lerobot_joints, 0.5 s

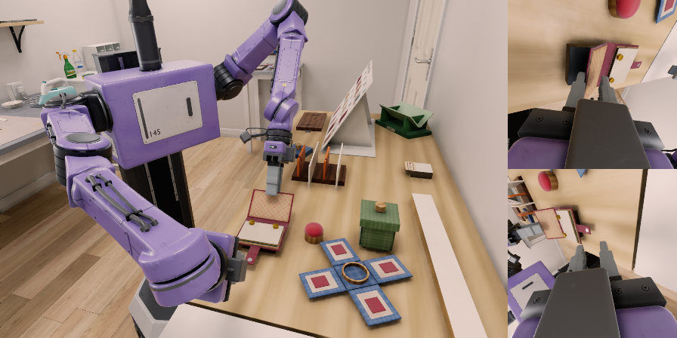R joints 90 15 77 22 11 -131 25, 614 -157 891, -38 60 -71, 38 -60 -71, 26. L joints 144 30 29 124 -50 -21 91, 464 86 876, 27 -43 -86, 45 -74 50, 26. Torso joints 658. Base. Camera 961 -382 1303, -68 56 -47, 66 75 -5
{"right_j1.pos": 89.5, "right_j2.pos": 14.5, "right_j3.pos": 76.7, "right_j4.pos": 21.6, "right_j5.pos": 10.8, "right_j6.pos": -130.8, "right_j7.pos": 24.9, "right_grip.pos": 27, "left_j1.pos": 143.9, "left_j2.pos": 29.8, "left_j3.pos": 28.8, "left_j4.pos": 124.3, "left_j5.pos": -50.3, "left_j6.pos": -21.4, "left_j7.pos": 91.5, "left_grip.pos": 28, "t1.pos": 657.8, "forward.pos": 0.0, "left.pos": 0.0, "turn_left.pos": 0.0}

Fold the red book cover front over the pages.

{"right_j1.pos": 89.6, "right_j2.pos": 14.7, "right_j3.pos": 76.6, "right_j4.pos": 21.8, "right_j5.pos": 10.8, "right_j6.pos": -130.6, "right_j7.pos": 24.8, "right_grip.pos": 27, "left_j1.pos": 136.9, "left_j2.pos": 13.5, "left_j3.pos": 41.8, "left_j4.pos": 101.9, "left_j5.pos": -28.1, "left_j6.pos": -53.8, "left_j7.pos": 98.9, "left_grip.pos": 28, "t1.pos": 657.9, "forward.pos": 0.0, "left.pos": 0.0, "turn_left.pos": 0.0}
